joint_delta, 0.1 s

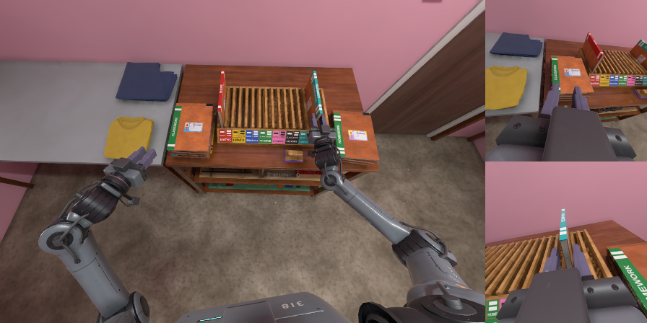R joints 6 43 -35 93 34 -19 42, 616 -387 154, 98 -16 -12, -17 -99 0, 28. L joints -5 12 26 129 -68 -37 47, 495 273 255, 83 -34 -44, -37 -93 0, 28. Torso joints 462. Base. Camera 215 -8 789, 36 -5 -93, -14 -99 0

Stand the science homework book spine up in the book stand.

R488505501514509497496500 L500500500500500500500500 B500500500
